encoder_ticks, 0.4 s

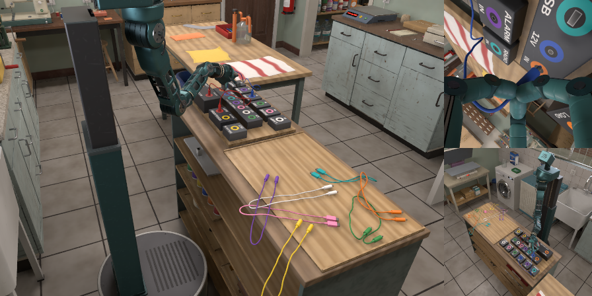R joints -40 16 93 -32 -41 -105, 542 372 1007, 44 62 -65, -90 26 -35, 0, tips 0 -9 137, 6 3 134, -8 5 138. Torso joints 761. Base. Camera -161 -1193 1717, 33 77 -54, 92 -39 1
1597,2232,3111,1687,1580,857,0,0,-9,137,6,3,134,-8,5,138,761,0,0,2048

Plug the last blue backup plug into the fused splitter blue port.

1600,2224,3104,1677,1601,870,0,0,2,129,-2,-1,127,7,-4,126,761,0,0,2048
